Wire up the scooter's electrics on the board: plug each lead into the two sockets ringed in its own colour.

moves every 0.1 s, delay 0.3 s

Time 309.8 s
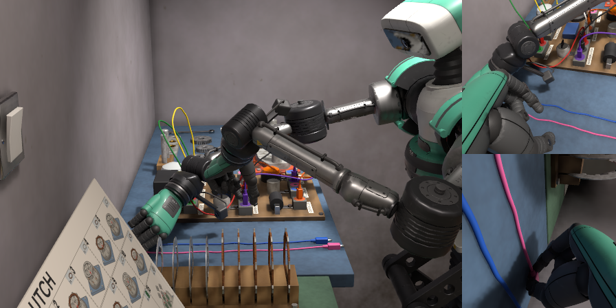C517 R444643566423564499502501400001t515535624i516559625m506544566r490542559l478541553e541597644 L502611555530593523563499422016t515475624i515431625m506456574r490460566l478461560e568592480

Le504484497
hold
hold
R500498500 L500500500
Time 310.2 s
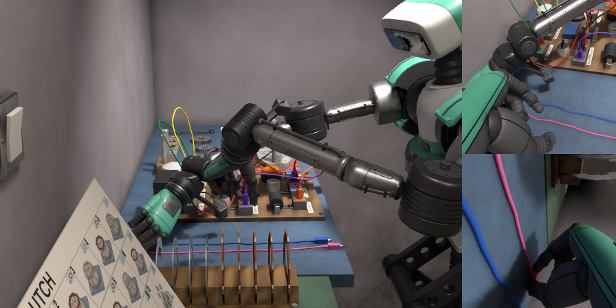C517 R444643566423564499502501400001t515535624i516559625m506544566r490542559l478541553e541597644 L502611555530593523563499422016t515475624i515431625m506456574r490460566l478461560e570583478

R501489500500502500500 L499501500
R503477500500505500500 L498502501
R506463500500507500500e495473511 L497504501
R508455500500509499500e497469511 L496505501
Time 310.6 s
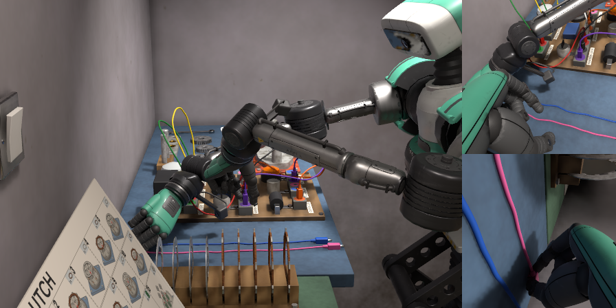C517 R444642566423564499502501400001t515535624i516559625m506544566r490542559l478541553e541597644 L502611555530593523563499422016t515475624i515431625m506456574r490460566l478461560e570581478

R509448501500511499500i501495499e498468509 L495506501500501501500
R511446501500512499500e500469507 L495506502500502501500
R512444502500512500500e500469504 L495508501500503500500
R514444502500512500500e502470503 L495508501500503500500
